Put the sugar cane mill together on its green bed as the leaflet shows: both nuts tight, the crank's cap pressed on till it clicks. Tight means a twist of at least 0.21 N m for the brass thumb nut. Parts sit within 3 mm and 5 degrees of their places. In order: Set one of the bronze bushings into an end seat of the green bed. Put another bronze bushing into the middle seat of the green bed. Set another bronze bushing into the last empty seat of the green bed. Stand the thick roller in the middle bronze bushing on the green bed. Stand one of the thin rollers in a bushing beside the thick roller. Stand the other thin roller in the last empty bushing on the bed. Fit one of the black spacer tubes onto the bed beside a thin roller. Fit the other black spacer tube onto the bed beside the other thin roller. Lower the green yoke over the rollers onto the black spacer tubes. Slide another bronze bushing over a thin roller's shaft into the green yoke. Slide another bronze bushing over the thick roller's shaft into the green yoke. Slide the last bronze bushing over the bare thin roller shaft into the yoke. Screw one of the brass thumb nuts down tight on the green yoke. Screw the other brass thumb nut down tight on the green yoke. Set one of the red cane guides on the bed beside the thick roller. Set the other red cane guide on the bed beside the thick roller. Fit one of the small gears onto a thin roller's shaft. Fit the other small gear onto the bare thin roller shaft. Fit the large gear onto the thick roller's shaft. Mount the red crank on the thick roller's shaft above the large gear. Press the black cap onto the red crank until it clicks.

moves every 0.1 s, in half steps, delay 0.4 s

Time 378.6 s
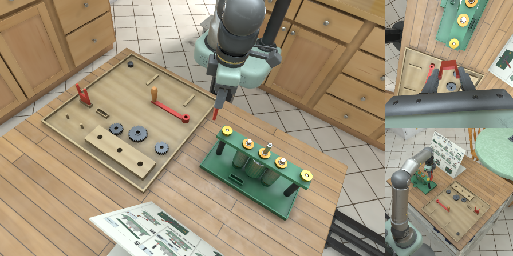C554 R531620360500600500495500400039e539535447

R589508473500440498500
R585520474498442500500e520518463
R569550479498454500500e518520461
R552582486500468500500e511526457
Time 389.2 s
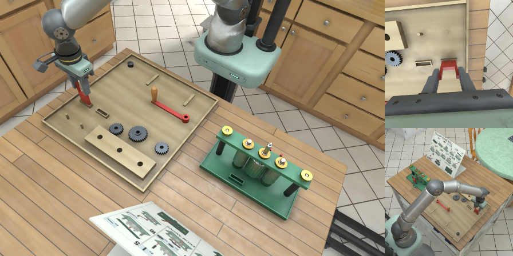C554 R426659397500600500416500554039e497560433

R594500450e556480487
R593498451e556484487
R595498452
R595500452
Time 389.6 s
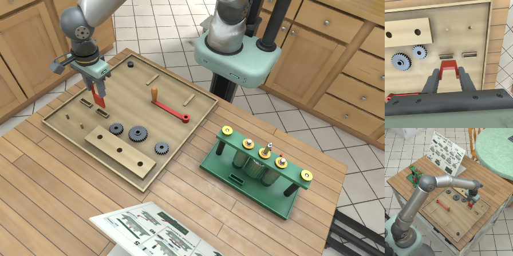C554 R443654388500600500415500553039e508553433

R594500450
R594498450
R593498451
R595500452
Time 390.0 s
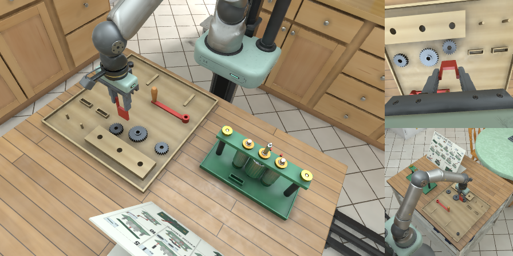C554 R464654377500600500415500553039e520549430

R596500450
R596500450
R593500451
R593500451
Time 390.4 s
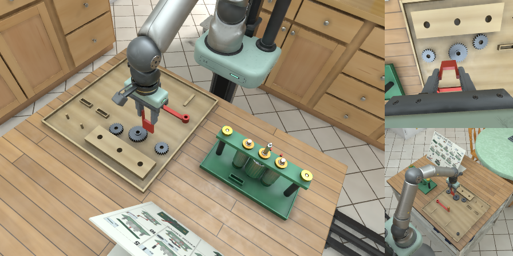C554 R485654366500600500415500553039e529547428

R596498450
R594498450
R593500451
R593500451e546518477
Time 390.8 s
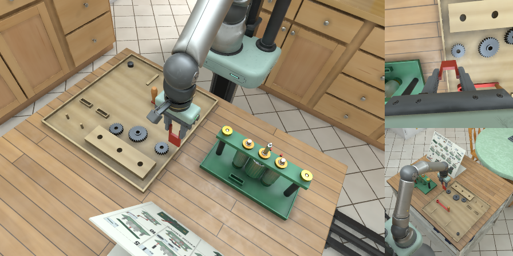C554 R506654355500600500415500553039e538548425

R594498450
R593500451
R580500457
R566502466
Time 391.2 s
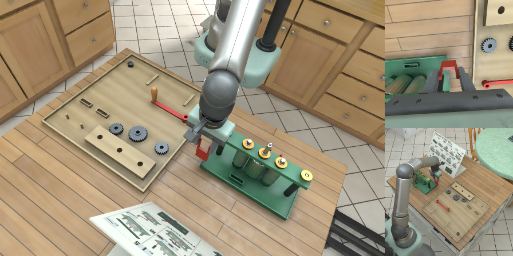C554 R527654344500600501415500553039e547550421

R546508477
R527512485
R513508495
R504502499
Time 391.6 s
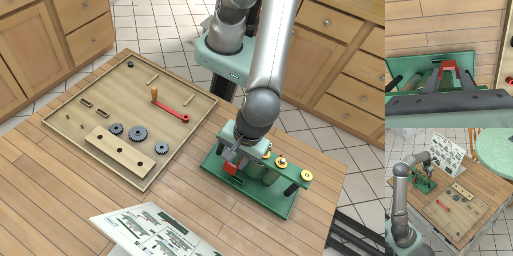C554 R546654334500600501415499553039e556555415

hold
hold
hold
R496502499503500495500
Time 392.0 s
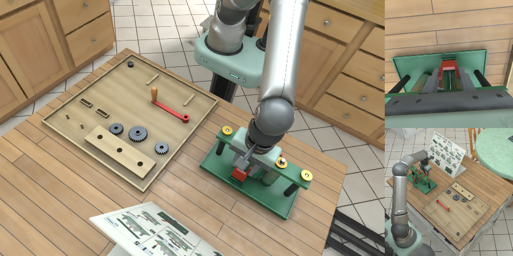C554 R551656331500600500415500553039e559558413

R494504499505500487500
R495504497505500487500
R498504498
R500506500500500498500
R496504499
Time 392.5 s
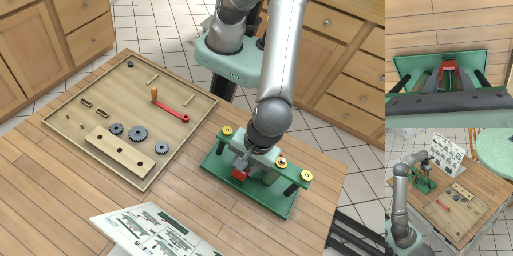C554 R551656331503600502415501553039e558559412

R492502498
R492502498
hold
R496502499499500504500
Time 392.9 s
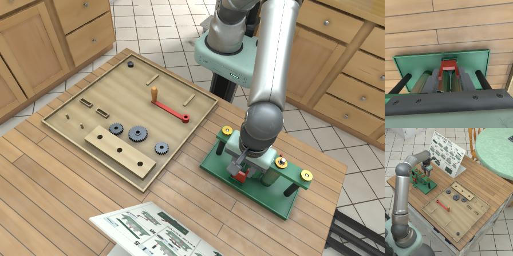C554 R550657331508600503416505553039e555560410

R498504500498500508500
R500506500496500509500
R502504500496500509500
R502506500496500507500
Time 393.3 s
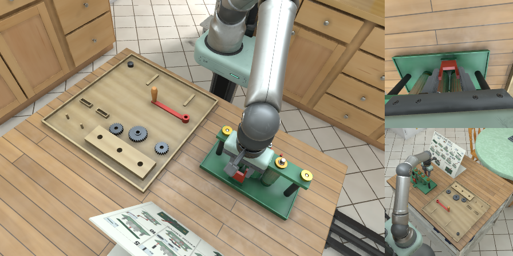C554 R550658331509600504416505554039e554561410

R504508501496500507500
R504508501496500507500
R502506500
R500506500
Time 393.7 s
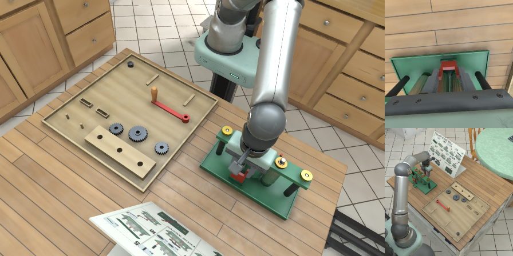C554 R550659331503600502415502553039e556560411

R500504500
hold
hold
R500502500500500500514
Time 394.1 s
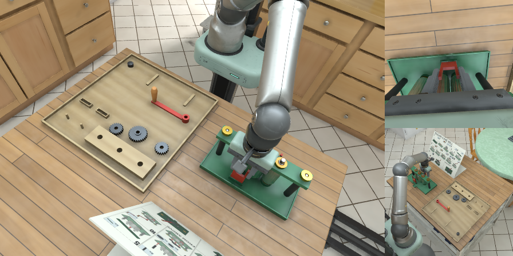C554 R551661331500600500415500553039e559560411

hold
hold
hold
hold
hold
